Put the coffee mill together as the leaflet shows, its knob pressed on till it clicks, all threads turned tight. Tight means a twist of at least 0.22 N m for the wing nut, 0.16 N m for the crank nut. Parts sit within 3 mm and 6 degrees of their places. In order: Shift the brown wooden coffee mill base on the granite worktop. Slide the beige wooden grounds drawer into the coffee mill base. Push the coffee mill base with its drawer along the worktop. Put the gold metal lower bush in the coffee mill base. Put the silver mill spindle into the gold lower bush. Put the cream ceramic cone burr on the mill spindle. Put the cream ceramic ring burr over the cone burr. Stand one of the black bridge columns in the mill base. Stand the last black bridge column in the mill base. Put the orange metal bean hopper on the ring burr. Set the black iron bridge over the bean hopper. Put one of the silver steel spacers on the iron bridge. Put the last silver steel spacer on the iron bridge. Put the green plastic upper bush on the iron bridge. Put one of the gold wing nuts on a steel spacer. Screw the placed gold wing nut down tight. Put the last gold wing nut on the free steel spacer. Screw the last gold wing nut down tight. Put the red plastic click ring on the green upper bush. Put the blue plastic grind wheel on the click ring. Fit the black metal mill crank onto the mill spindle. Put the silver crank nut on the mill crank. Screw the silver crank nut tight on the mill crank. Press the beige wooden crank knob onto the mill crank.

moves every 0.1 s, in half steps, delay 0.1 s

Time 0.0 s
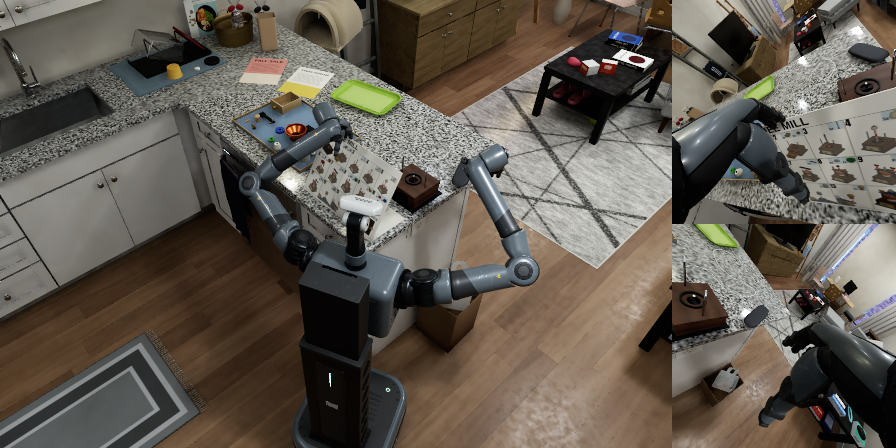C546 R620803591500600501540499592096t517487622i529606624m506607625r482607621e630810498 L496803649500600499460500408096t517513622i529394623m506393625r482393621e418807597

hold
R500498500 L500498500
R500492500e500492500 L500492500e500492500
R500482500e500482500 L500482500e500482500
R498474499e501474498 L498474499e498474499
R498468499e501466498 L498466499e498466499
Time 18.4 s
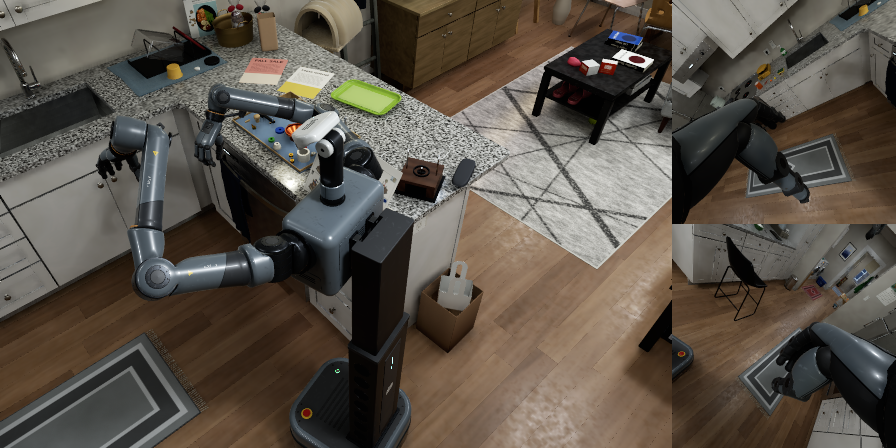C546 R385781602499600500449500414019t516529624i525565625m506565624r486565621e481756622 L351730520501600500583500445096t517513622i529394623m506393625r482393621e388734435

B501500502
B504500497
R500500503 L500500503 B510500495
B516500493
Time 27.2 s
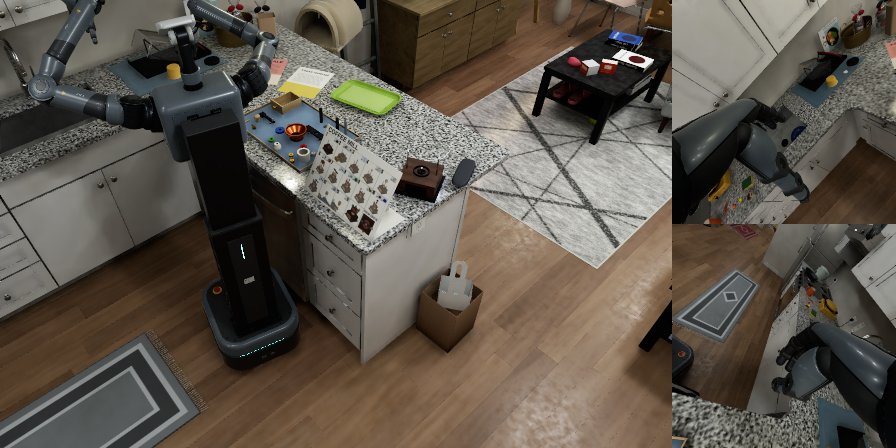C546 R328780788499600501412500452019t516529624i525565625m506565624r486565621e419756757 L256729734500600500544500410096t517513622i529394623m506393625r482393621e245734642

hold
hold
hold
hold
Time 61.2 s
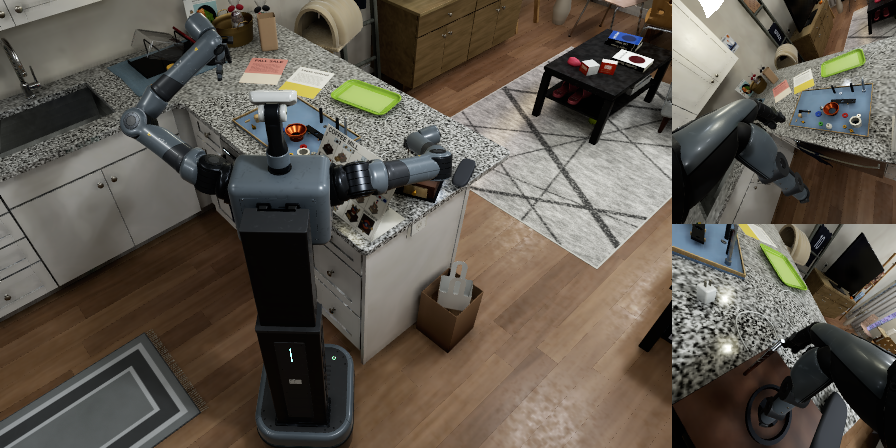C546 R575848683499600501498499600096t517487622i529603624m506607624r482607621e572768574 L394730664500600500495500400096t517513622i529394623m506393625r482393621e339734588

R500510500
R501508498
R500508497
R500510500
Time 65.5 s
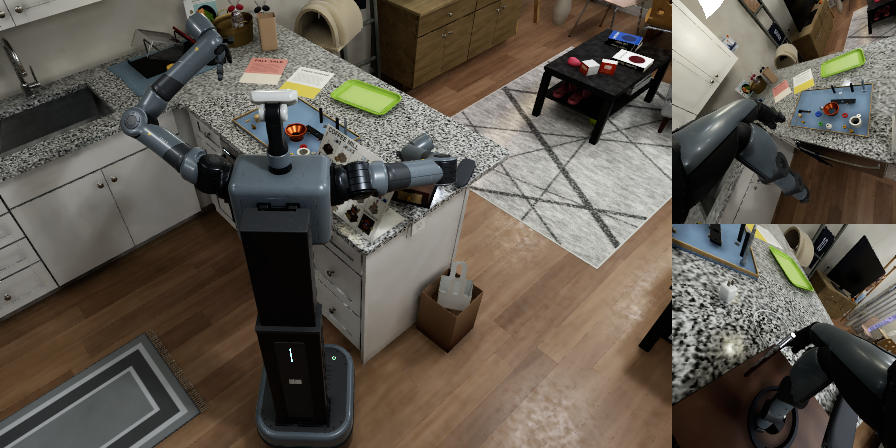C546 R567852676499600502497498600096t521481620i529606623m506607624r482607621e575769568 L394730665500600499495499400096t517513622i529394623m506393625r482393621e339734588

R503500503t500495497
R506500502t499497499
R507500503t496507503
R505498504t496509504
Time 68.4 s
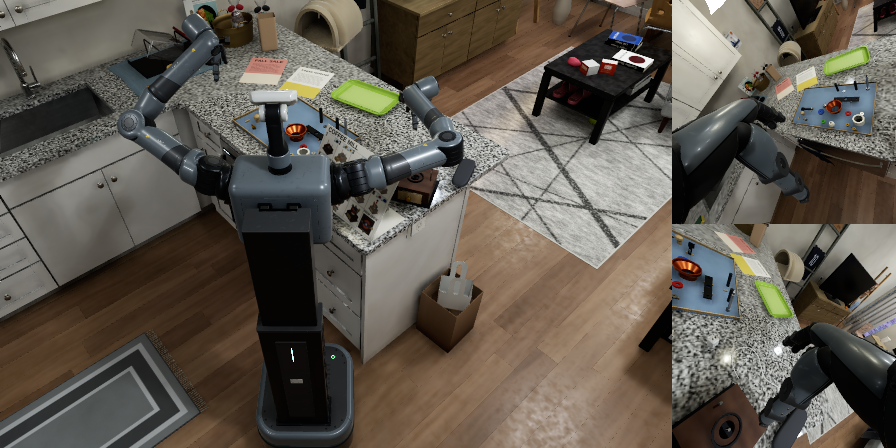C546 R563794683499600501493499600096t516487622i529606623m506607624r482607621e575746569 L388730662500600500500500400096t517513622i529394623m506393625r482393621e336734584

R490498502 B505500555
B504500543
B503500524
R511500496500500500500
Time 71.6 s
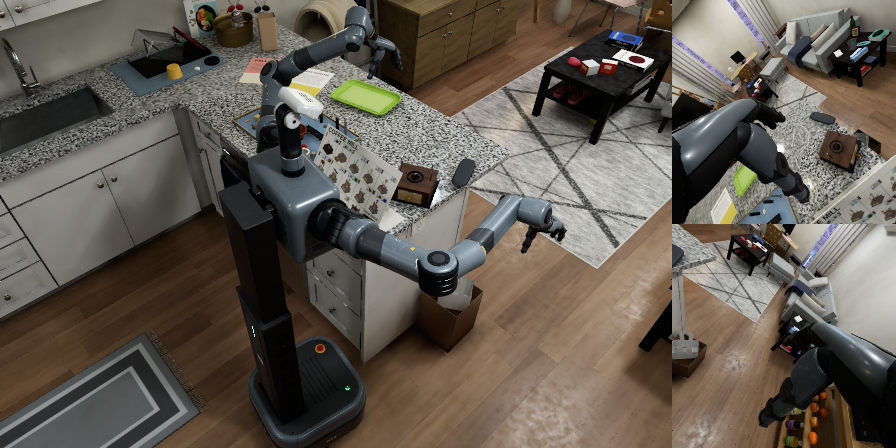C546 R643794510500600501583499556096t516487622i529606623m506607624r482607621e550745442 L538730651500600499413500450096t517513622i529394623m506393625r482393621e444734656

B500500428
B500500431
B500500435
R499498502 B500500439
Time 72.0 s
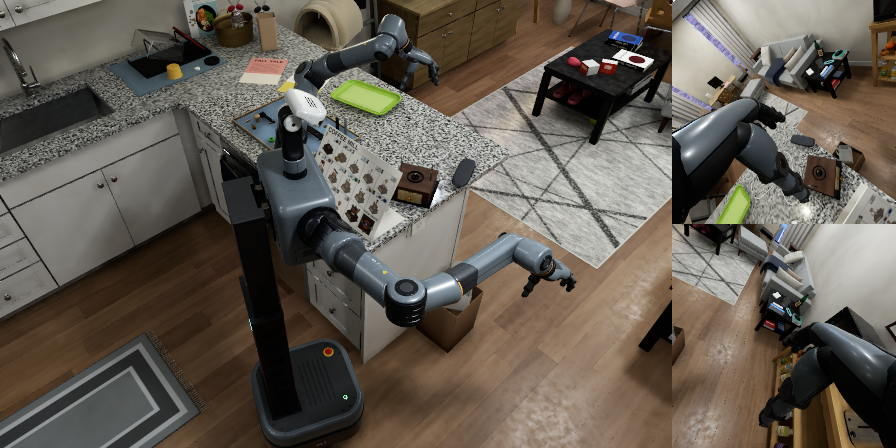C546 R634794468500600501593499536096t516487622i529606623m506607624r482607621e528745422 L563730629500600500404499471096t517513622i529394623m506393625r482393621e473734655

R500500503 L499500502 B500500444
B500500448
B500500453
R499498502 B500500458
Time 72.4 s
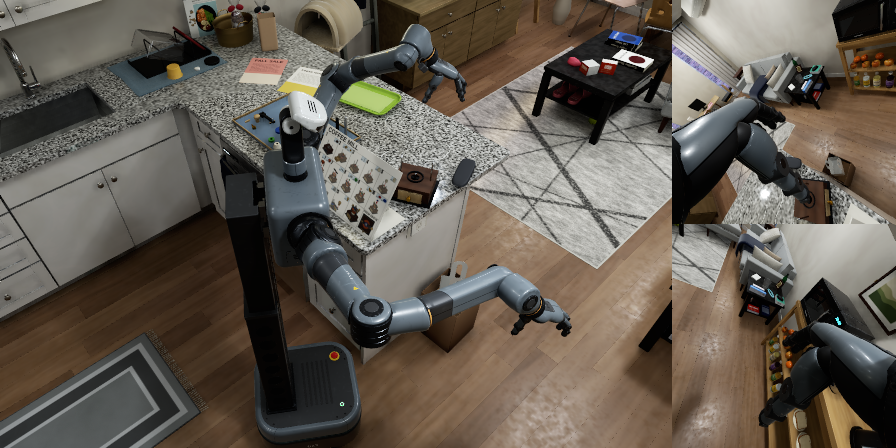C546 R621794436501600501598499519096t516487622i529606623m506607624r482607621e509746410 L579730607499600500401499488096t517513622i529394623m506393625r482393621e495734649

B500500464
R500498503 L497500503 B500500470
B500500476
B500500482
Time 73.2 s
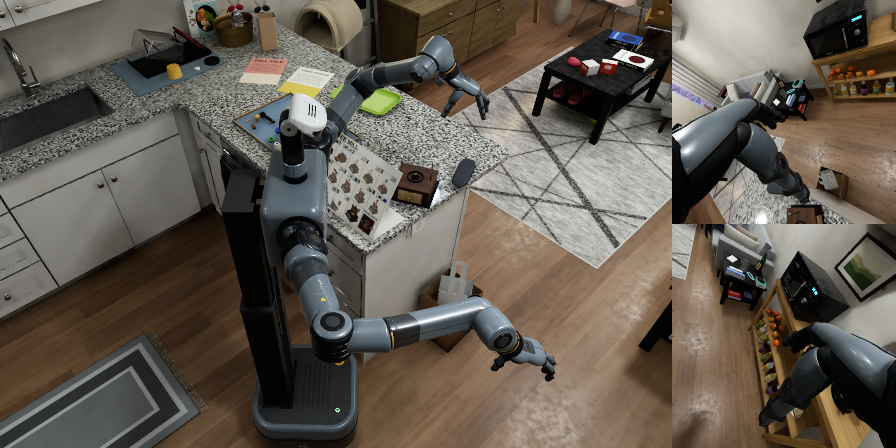C546 R604794411501600501600499503096t516487622i529606623m506607624r482607621e490746403 L590730587499600500400499504096t517513622i529394623m506393625r482393621e513734641

L500500500
hold
hold
hold
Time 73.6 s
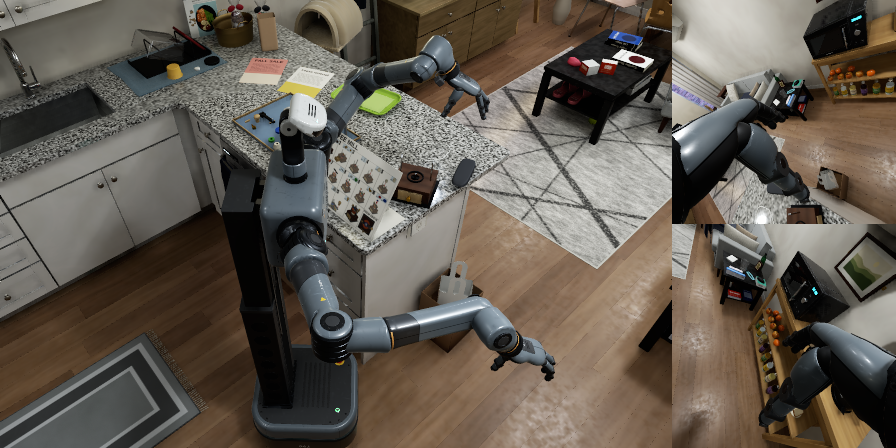C546 R604794411501600500600499503096t516487622i529606623m506607624r482607621e490746403 L590730587500600500400500504096t517513622i529394623m506393625r482393621e513734641

hold
Lr501508501
Lr503537497
Lr505562472
Lr504554453
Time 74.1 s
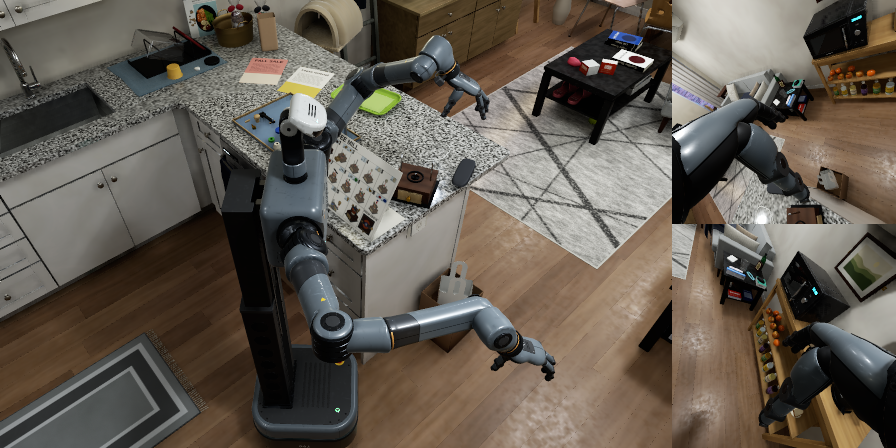C546 R604794411501600500600499503096t516487622i529606623m506607624r482607621e490746403 L590730587500600500400500504096t517513622i529394623m506393625r484419621e513734641

Lr501527452
hold
hold
Lr500500497
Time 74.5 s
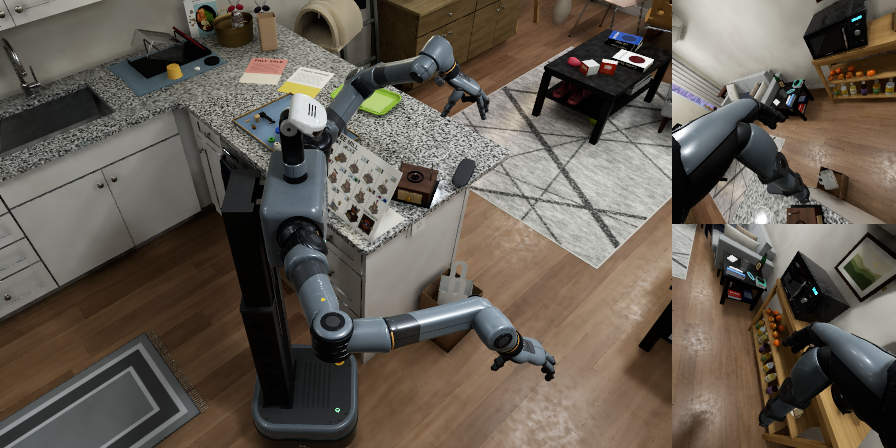C546 R604794411501600500600499503096t516487622i529606623m506607624r482607621e490746403 L590730587500600500400500504096t517513622i529394623m506393625r487460569e513734641

Le506510499
Le525526492
Le533538488
Le537542483
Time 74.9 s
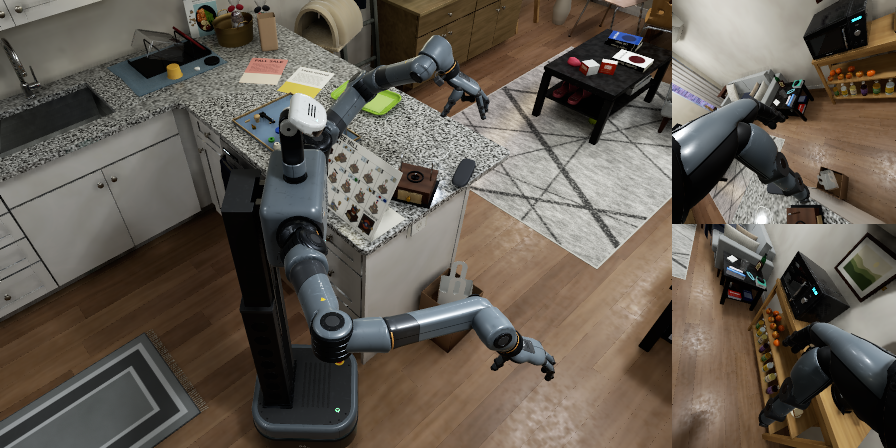C546 R604794411501600500600499503096t516487622i529606623m506607624r482607621e490746403 L590730587500600500400500504096t517513622i529394623m506393625r487460567e515737640

Le540548479
Le543546473
Le537540473
L499500502
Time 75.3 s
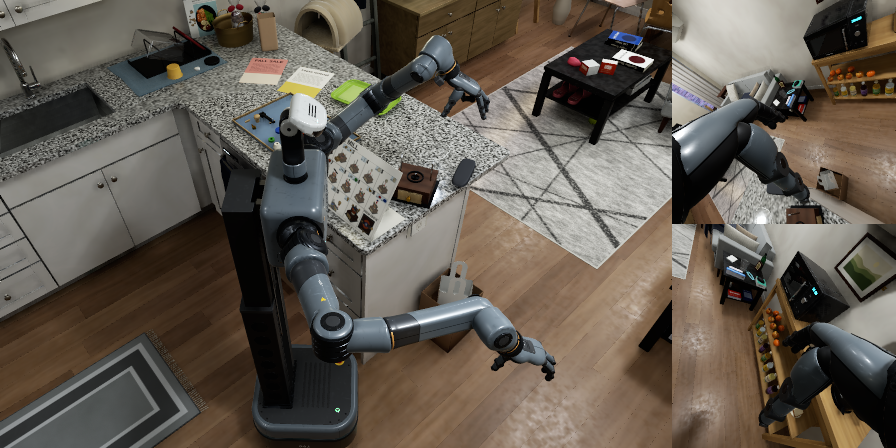C546 R604794411501600500600499503096t516487622i529606623m506607624r482607621e490746403 L590730587500600499400500504096t517513622i529394623m506393625r487460567e524747636

hold
hold
hold
L500500500
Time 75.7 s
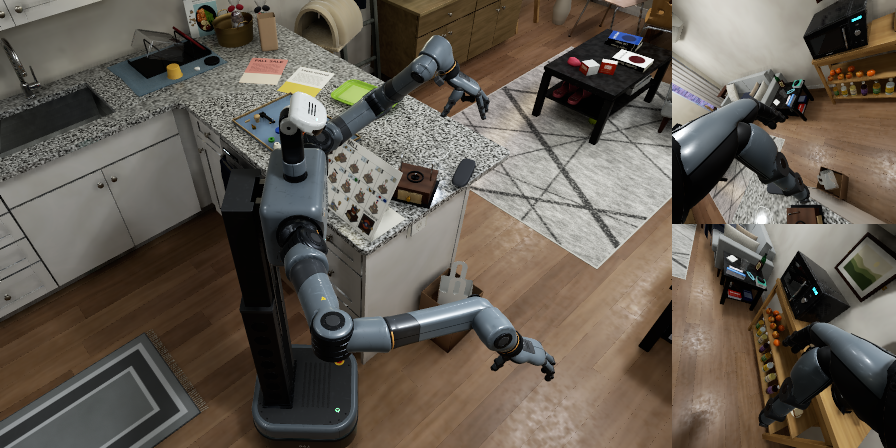C546 R604794411501600500600499503096t516487622i529606623m506607624r482607621e490745403 L590730587500600500400500504096t517513622i529394623m506393625r487460567e526749634

L496492505t500495502i499505501m500506500e492490507
L489476517500498500500t500489502i499511501m500511500e480472515
L474470538500494500500t500489502i499511501m500512500e460464530
L459478560500488500500t500490500i499512500m500512500e430462549
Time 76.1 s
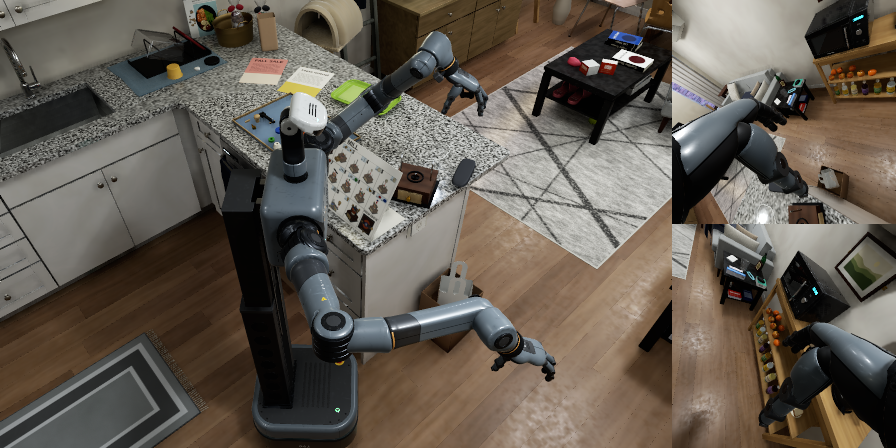C546 R605795411501600500600499503096t516487622i529606623m506607624r482607621e490745403 L589727590499600500400499502087t517505624i528403625m506401625r487460567e524746635

L446492577498484499500t500490500i499512500m500512500e412472555
L440504587498482499500t500490500i499511500m500512500
L442512582499484502500t500488500i499511500m500512500
L450516568500488503500t500490500i499511500m500512500
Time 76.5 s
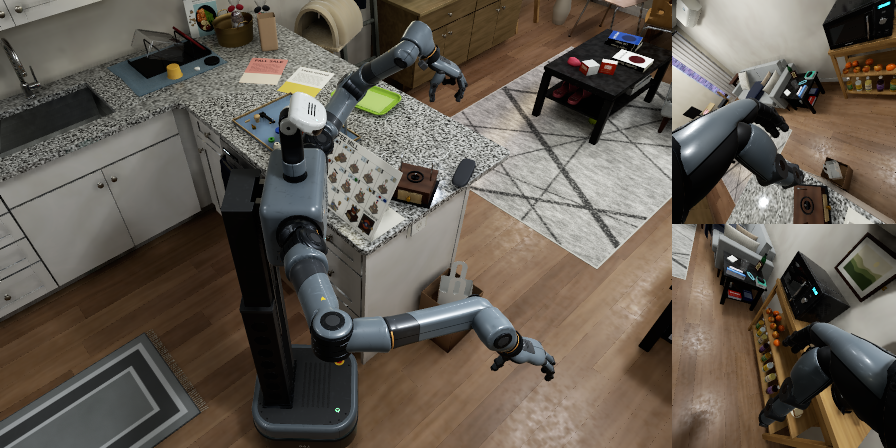C546 R604794412501600500600499503096t516487622i529606623m506607624r482607621e490745403 L577726607500600499400500490060t517493624i527417625m506416625r487460567e506741647

L458516556502490501500t500491500i500505500m500505500e421502524
R501502496 L456518554502490501500t500492500i500505500m500505500
L446526567502488501500t500494499i500505499m500504499r500500499
L437534581500486500500t500501500i500502500m500502500e486590511
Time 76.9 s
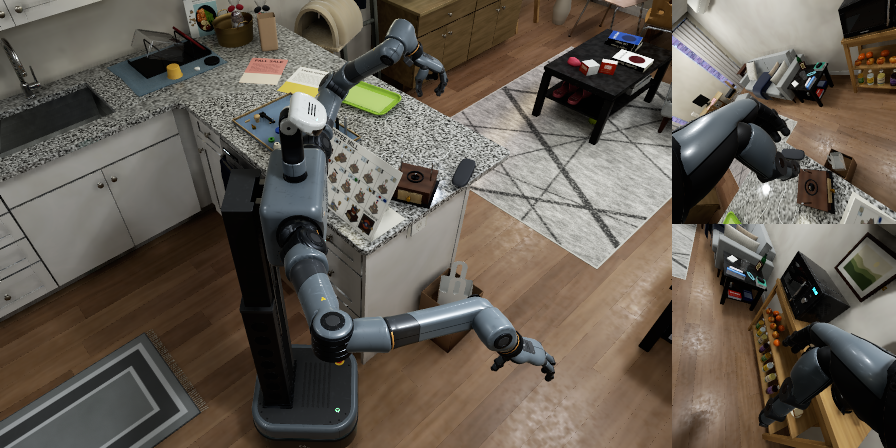C546 R604794411501600501600499503096t516487622i529606623m506607624r482607621e490745403 L566730620500600500402500482040t517482624i526426625m506425625r487460567e490744652

Re500498500 L434536585499484502500t500499500i500501500m500501500e458572510
R499498504 L429538584500484503500t501487498i500506499m500506499r500500498e436552510
L429540579502486504500t500498500i500499500m500500501r500500501e428546506
L428540573502486504500i500498500m500499500r500500501e423544502
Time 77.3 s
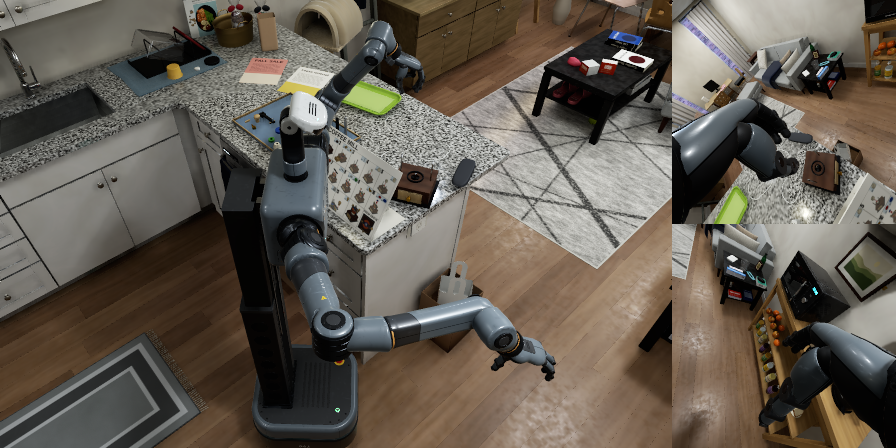C546 R604794412501600500600499503096t516487622i529606623m506607624r482607621e490745403 L552738638501600499404500471028t518475623i526431624m506430624r487460565e482761655

L429542571500486503500e423544497
L431544570500488503500e419544491
L431546570502488501500e412536485
L431548570502486501500e404530479
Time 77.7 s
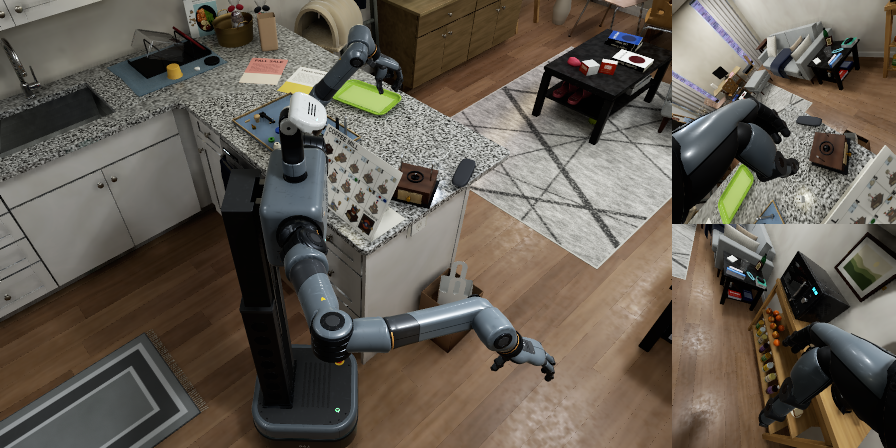C546 R604794411501600501600499503096t516487622i529606623m506607624r482607621e490745403 L536747654500600499407500462036t517479624i526427624m506427624r487460567e465771654

L428548567499486502500e399520472
L426548563499488502500e395512464
L427550559502488501500e396504457
L427552559502488501500e410508453
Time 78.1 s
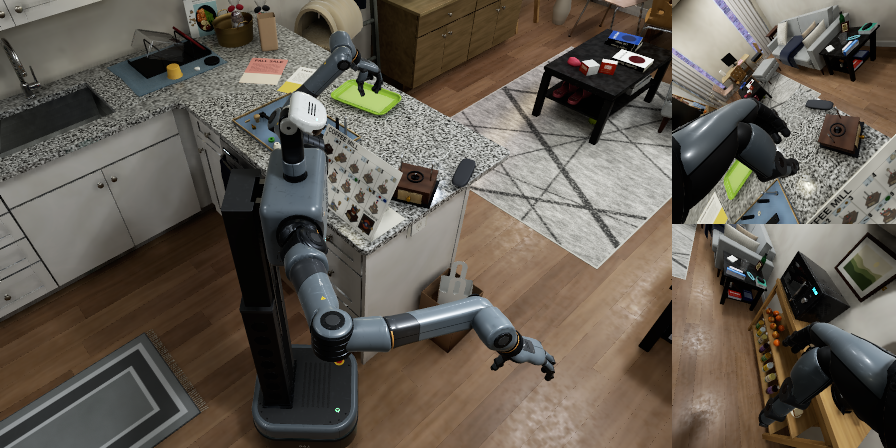C546 R604794411501600500600499503096t516487622i529606623m506607624r482607621e490745403 L520758668500600499412499453036t517479624i526427624m506427624r487460567e442776648

L427552559500488500500e437524454
L428554557500488500500
L429558556500488500500
L429560556500488500500
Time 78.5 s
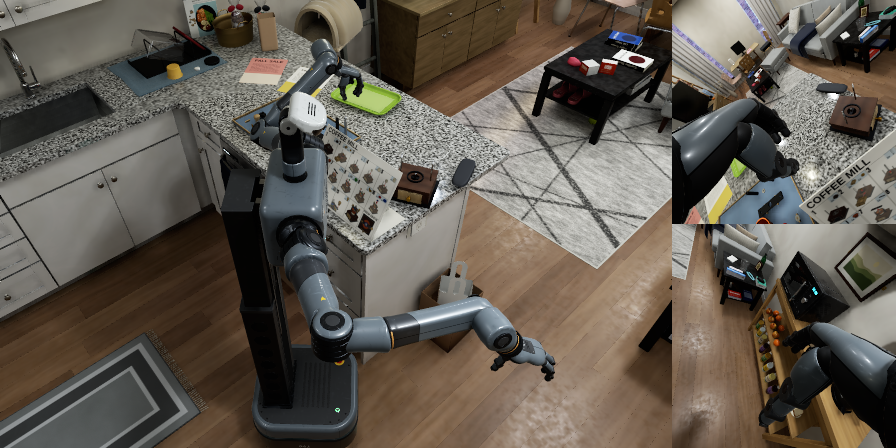C546 R604794411501600501600499503096t516487622i529606623m506607624r482607621e490745403 L504770681500600499416500445036t517479624i526427624m506427624r487460567e427781638

R500500500 L426560553500488503500e480538461
L427560549500488503500e486538463
L429562546500488500500e485530462
L429564546500488500500
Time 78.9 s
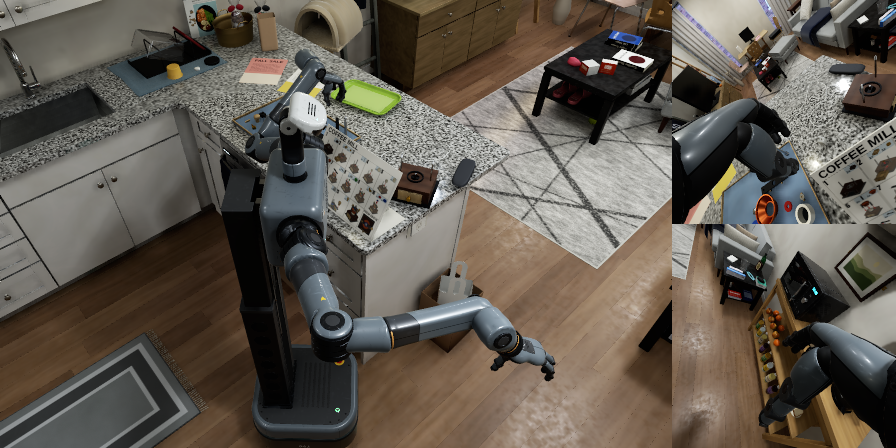C546 R604794411501600500600499503096t516487622i529606623m506607624r482607621e490745403 L488783693500600499422499438036t517479624i526427624m506427624r487460567e422790629

L428566545500488500500
L429568543502488501500
L430570542502488501500
L432572540500488500500
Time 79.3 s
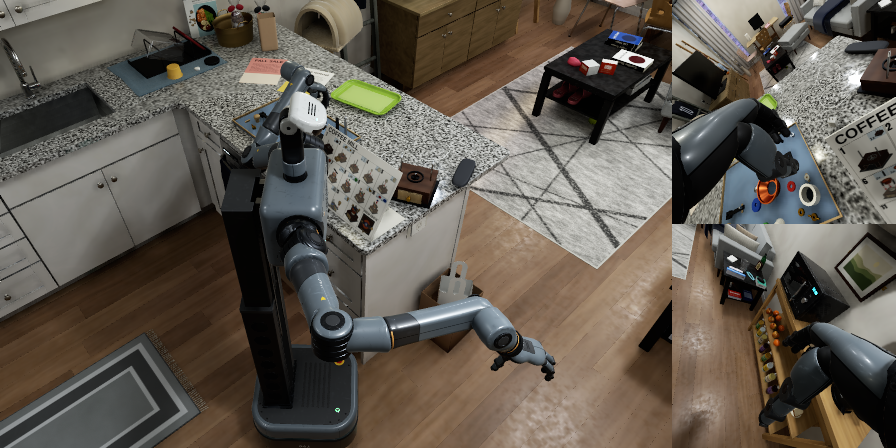C546 R604794411501600500600499503096t516487622i529606623m506607624r482607621e490745403 L472798703500600499428499431036t517479624i526427624m506427624r487460567e419795621

L433574538500490500500
L434576537502490501500
L437580534502488501500
L439582531500488500500
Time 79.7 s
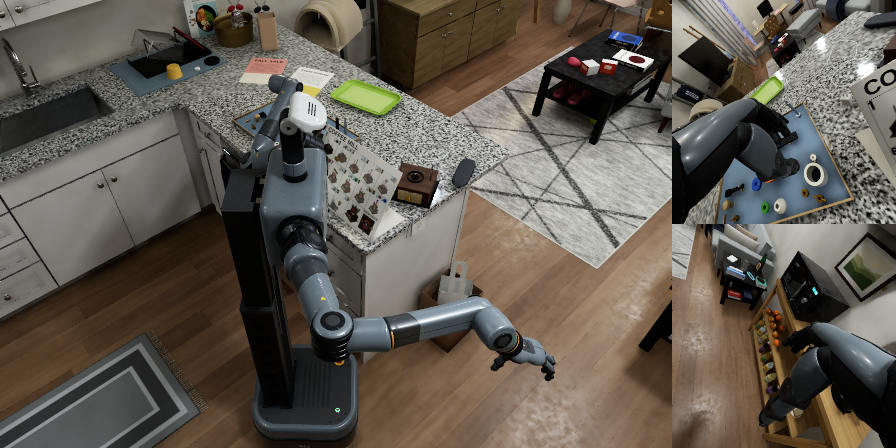C546 R604794411501600500600499503096t516487622i529606623m506607624r482607621e490745403 L457815712500600499434499425036t517479624i526427624m506427624r487460567e418798616

L443584529500488500500
L447588527502490501500
L453594524502490501500
L461594520502490501500
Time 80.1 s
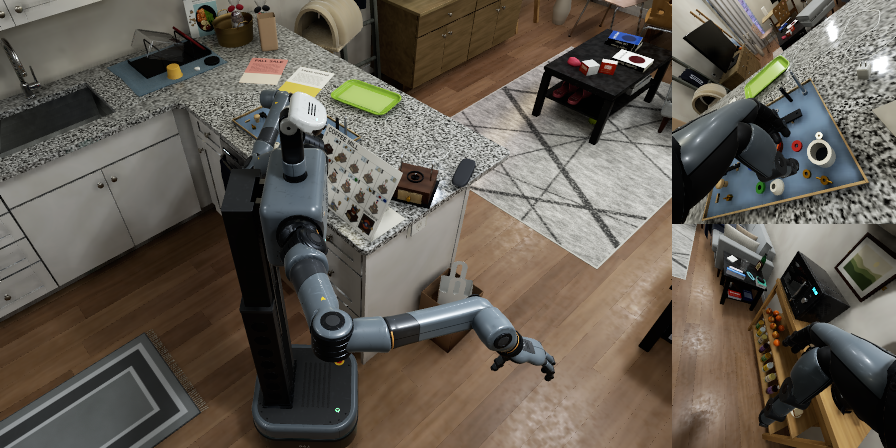C546 R604794411501600500600499503096t516487622i529606623m506607624r482607621e490745403 L444834718500600499440499420036t517479624i526427624m506427624r487460567e420801614

L469596516500492500500
L478588511500494500500
L487574507e510508503
L495556503e507504501
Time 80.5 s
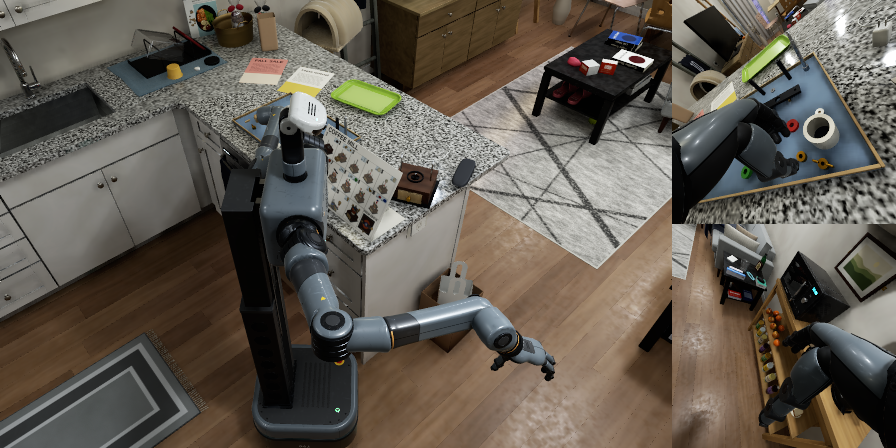C546 R604794411501600500600499503096t516487622i529606623m506607624r482607621e490745403 L437854721500600498445499417036t517479624i526427624m506427624r487460567e424805614

L496538502
L500522500
hold
hold
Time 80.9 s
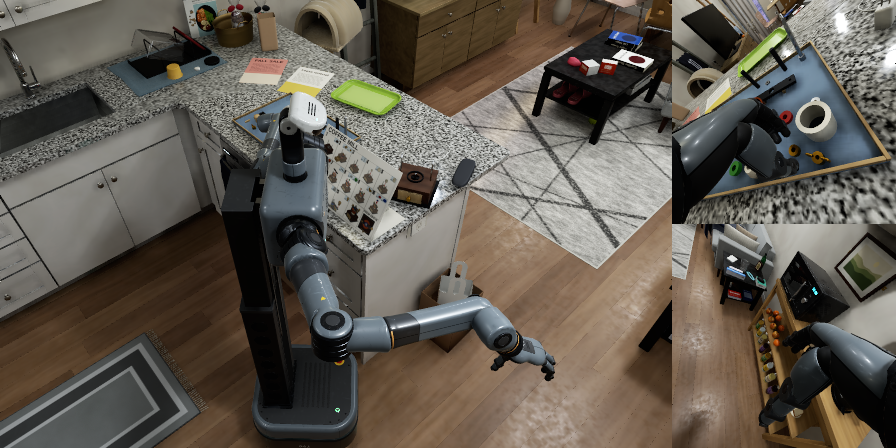C546 R604794411501600500600499503096t516487622i529606623m506607624r482607621e490745403 L437862721500600499445499417036t517479624i526427624m506427624r487460567e425806615

hold
hold
L501508506503500500500
L504516508
L503526505
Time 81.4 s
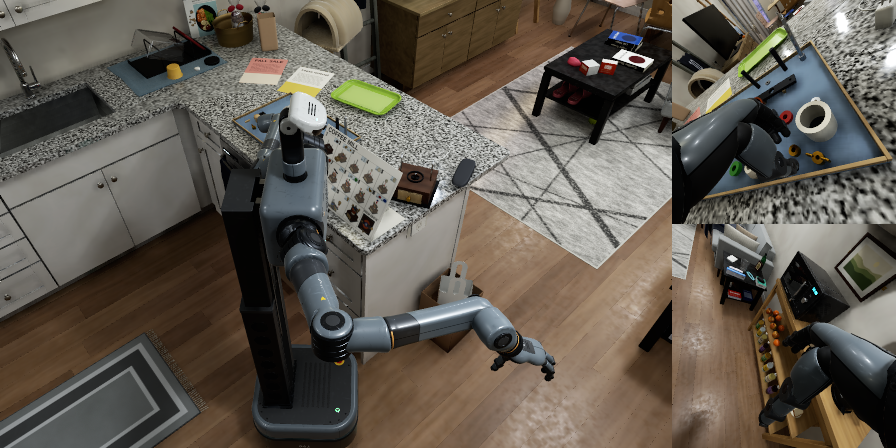C546 R604794411501600500600499503096t516487622i529606623m506607624r482607621e490745403 L437863722500600500445500417036t517479624i526427624m506427624r487460567e426806615

L500534503
L500530500
L500520500
L501512498
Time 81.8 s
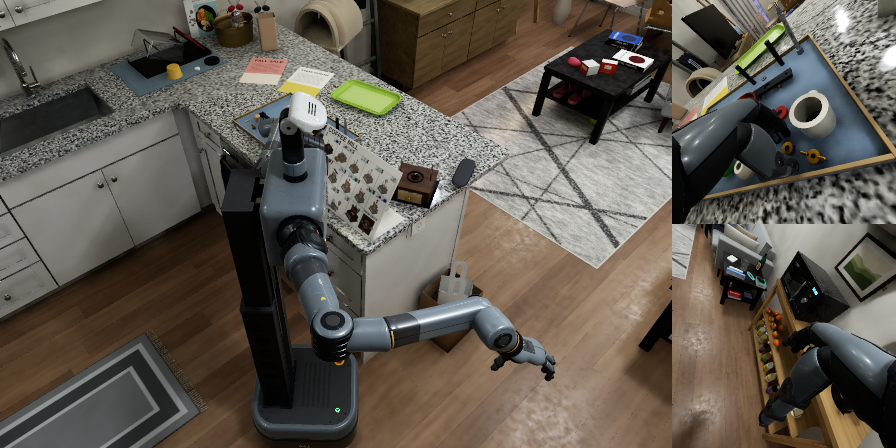C546 R604794411501600500600499503096t516487622i529606623m506607624r482607621e490745403 L437869723500600500445500417036t517480624i526427624m506427624r487460567e428807617

L500512497
hold
hold
L500506500
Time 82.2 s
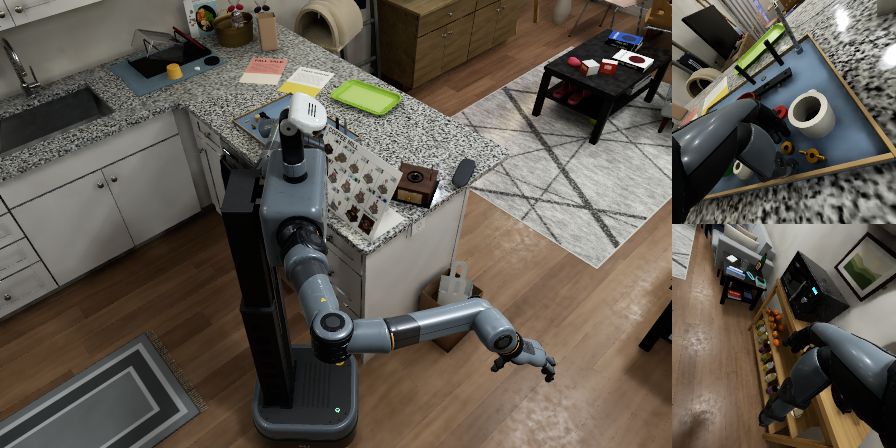C546 R604795411501600501600499503096t516487622i529606623m506607624r482607621e490745403 L437869723500600500445500417036t517479624i526427624m506427624r487460567e428807617

L498500499501500498500
hold
L500500500
hold
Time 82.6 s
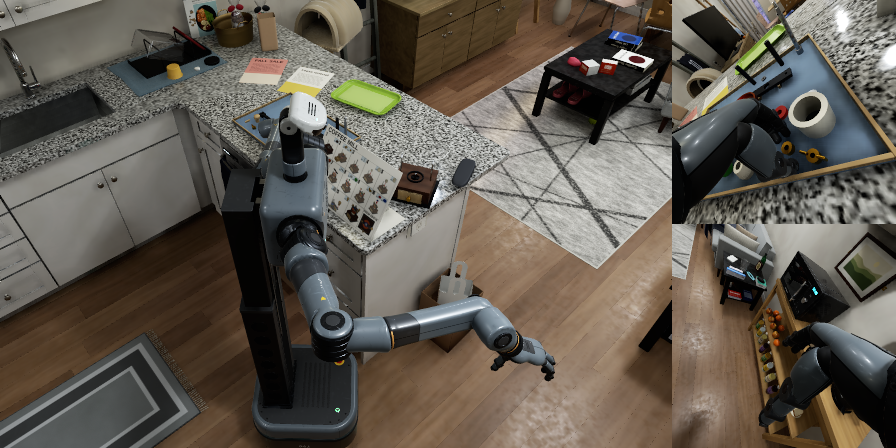C546 R604794412501600500600499503096t516487622i529606623m506607624r482607621e490745403 L437869723500600501445501417036t517479624i526427624m506427624r487460567e428807616

Lt500497500i500502500m500502500
L500502500t500494500i500504500m500504500
Li500504500m500504500
Lt500495500i500504500m500504500
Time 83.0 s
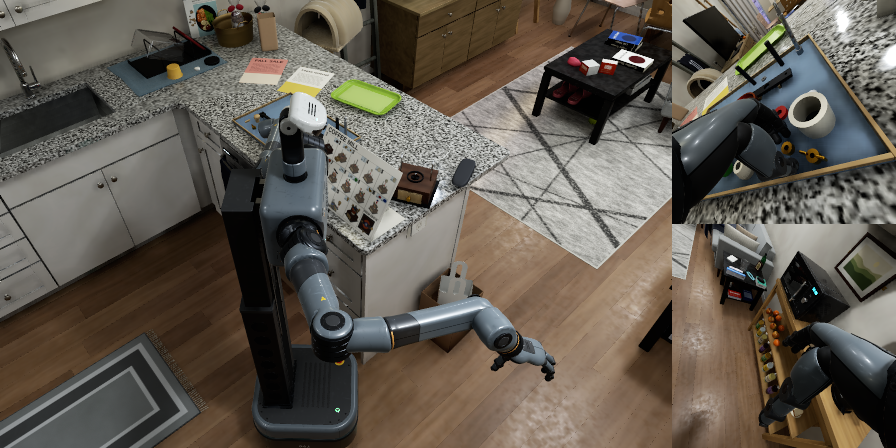C546 R604794411501600500600499503096t516487622i529606623m506607624r482607621e490745403 L437869722500600501445501417032t517478624i526429624m506429624r487460567e428807616

Lt500495500i500504500m500504500
Lt500495500i500504500m500504500
Lt500495499i500504500m500504500
Lt500494499i500504500m500504500
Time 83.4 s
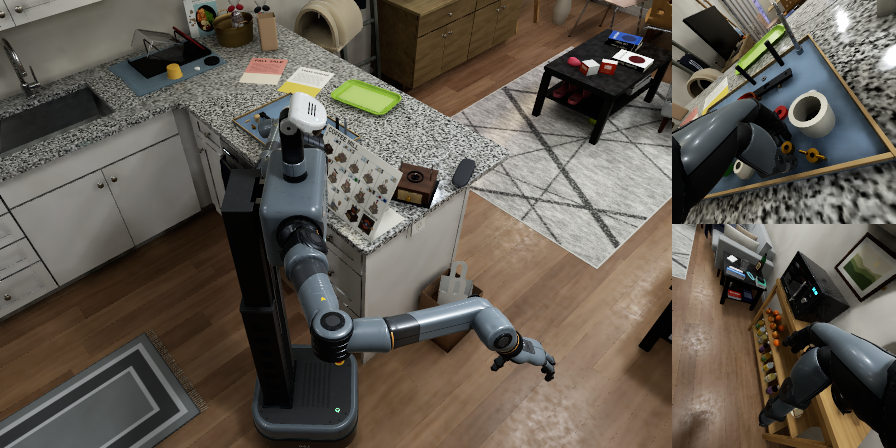C546 R604794411501600500600499503096t516487622i529606623m506607624r482607621e490745403 L437869722500600501445501417023t517473624i525434624m506434624r487460567e428807616

Lt500495500i500504500m500504500
Li500504500m500504500
Lt500496500i500505500m500504500
Lt500500499i500499500m500505500
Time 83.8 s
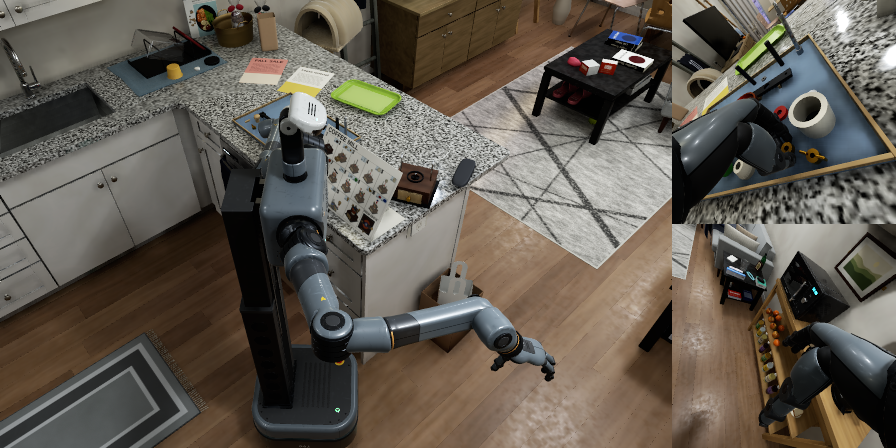C546 R604794411501600500600499503096t516487622i529606623m506607624r482607621e490745403 L437869722500600501445501417014t517469624i525438625m506439624r487460567e428807616

Lt500496499i500501500m500501500
Lt501491498i500503499m500501499r500500498
Lt501486497i499506498m500503498r500500497
Li499507498
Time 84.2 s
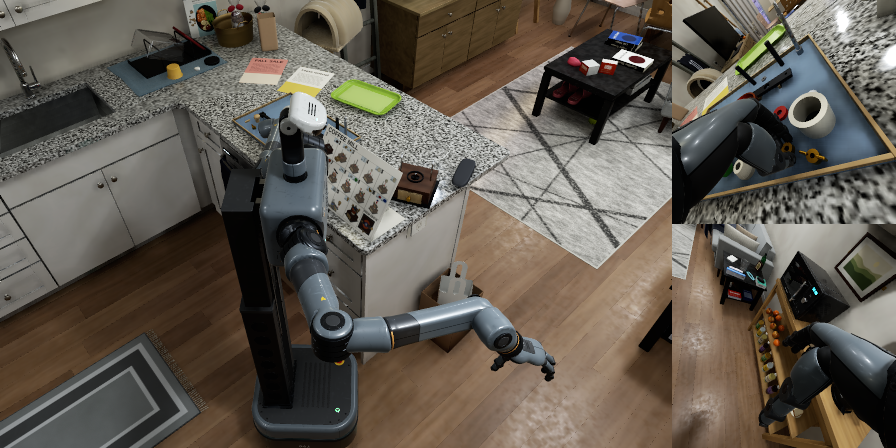C546 R604794411501600500600499503096t516487622i529606623m506607624r482607621e490745403 L437869723500600501445501417012t517468624i525438625m506441625r487460566e428807616

Lm500506498r500500497
Li499508498r500500497
Lr500500497
Lt502488496r500500497
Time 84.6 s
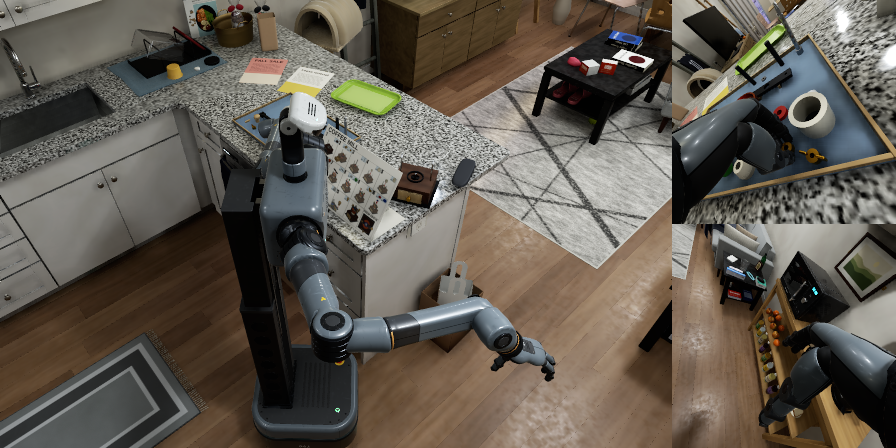C546 R604794411501600500600499503096t516487622i529606623m506607624r482607621e490745403 L437869722500600501445501417010t517467624i525439625m506441625r487460562e428807616

hold
Lr500499497
R500490500e500490500 L500492500e500492500
R500474500e500476500 L500476500e500476500
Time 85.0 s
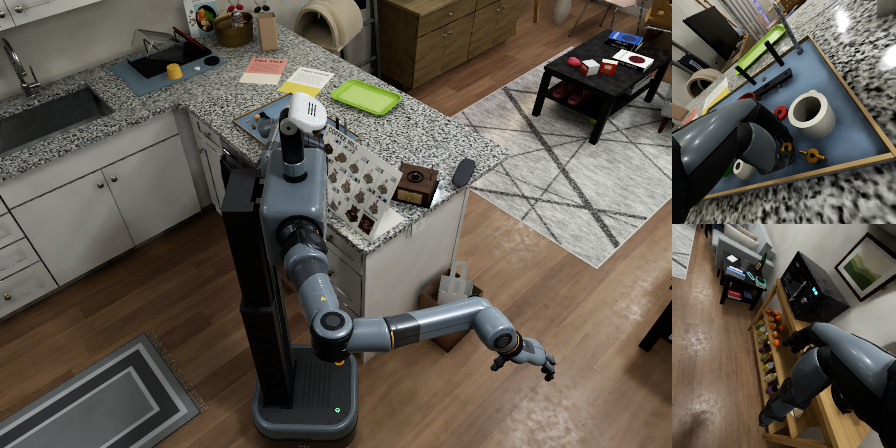C546 R604794411501600500600499503096t516487622i529606623m506607624r482607621e490745403 L437869722500600501445501417010t517467623i525439625m506441625r487459558e428807616

R500460500e500462500 L499460502r500499499e500462500
R499452502e500458500 L498450499e498458499
R500448500e500456500 L500448500e496456499
R500456500e500458500 L500454500e497458500
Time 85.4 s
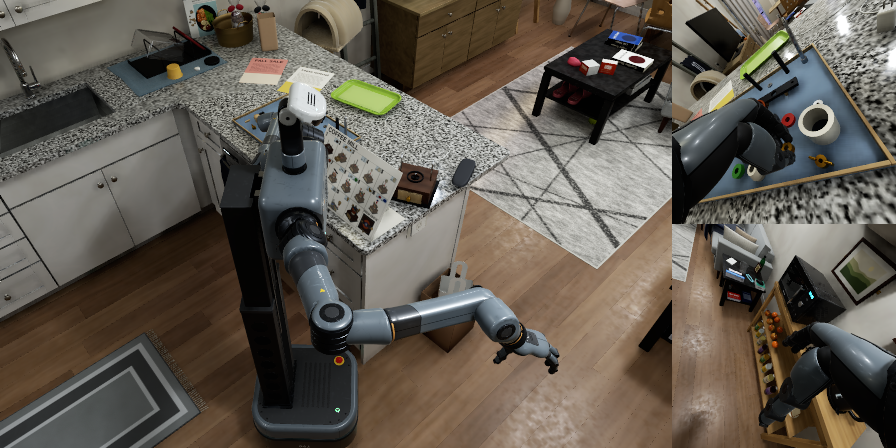C546 R604784412501600500600499503096t516487622i529606623m506607624r482607621e490738403 L437859722500600501445501417010t517467623i525439625m506441625r487458557e427800616

R500462500e500460500 L500460500e502460501
R500462500e500460500 L500464500e502460501
R500470500e500462500 L500470500e503460503
R500486500e500476500 L500484500e505474504
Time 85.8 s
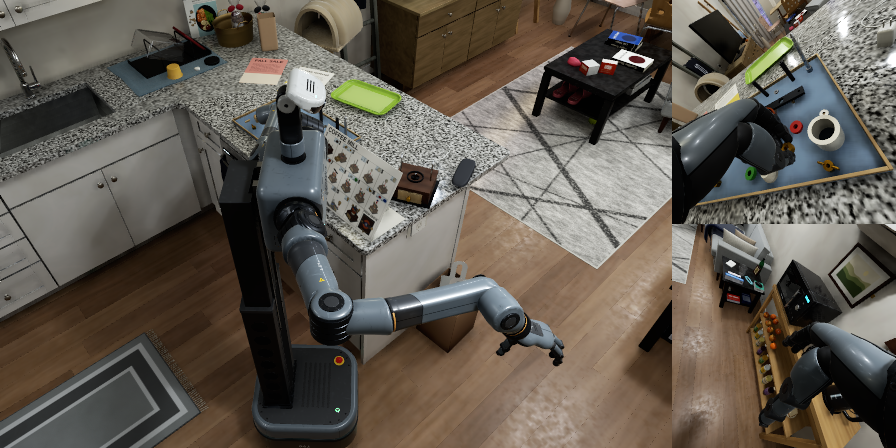C546 R604775411501600500600499503096t516487622i529606623m506607624r482607621e490728403 L437850722500600501445501417010t517467623i525439625m506441625r487458557e427790616

hold
hold
hold
hold
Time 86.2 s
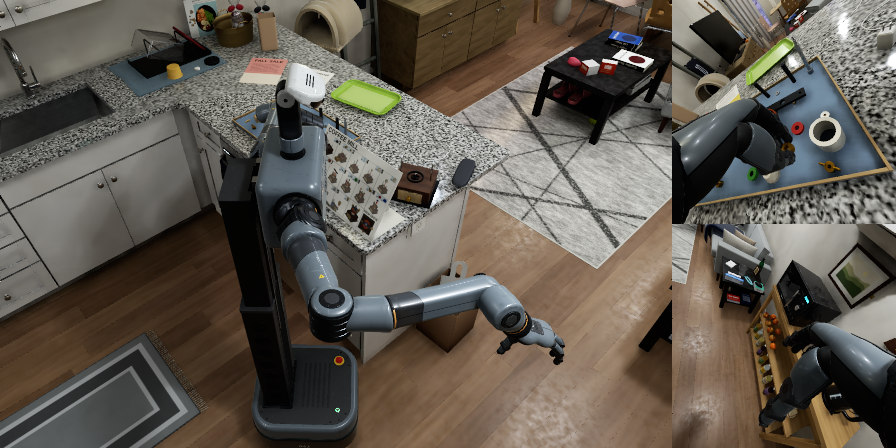C546 R604775412501600500600499503096t516487622i529606623m506607624r482607621e490725403 L437849722500600501445501417010t517467623i525439625m506441625r487458557e428787616

L500484500
L503468503500502500500
L523464506500510500500
L548466513500520500500
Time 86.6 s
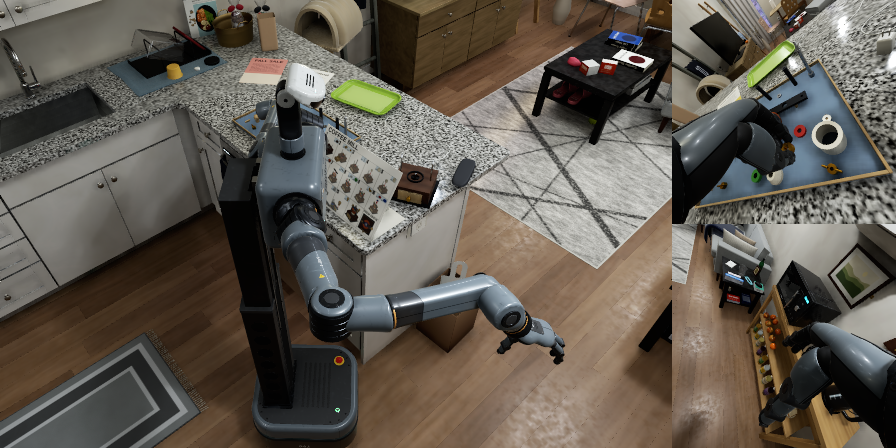C546 R604775412501600500600499503096t516487622i529606623m506607624r482607621e490725403 L438845723500600501443501418010t517467623i525439625m506441625r487458557e427787616

L576472520500532500500
L595480523500542500500
L600486522500544500500
L601490518498544499500
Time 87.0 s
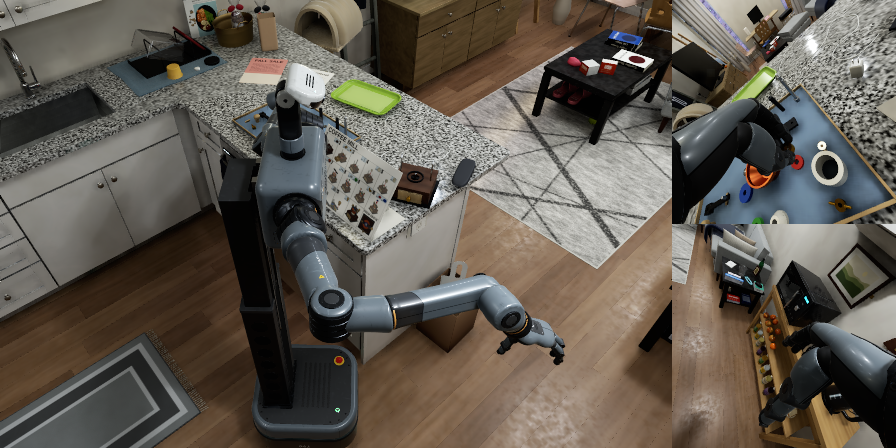C546 R604775411501600500600499503096t516487622i529606623m506607624r482607621e490725403 L456840727500600501424501435010t517467623i525439625m506441625r487458557e430783624

L601490512500544500500
L602490508500542500500
L603492503500540500500
L602492498500540500500
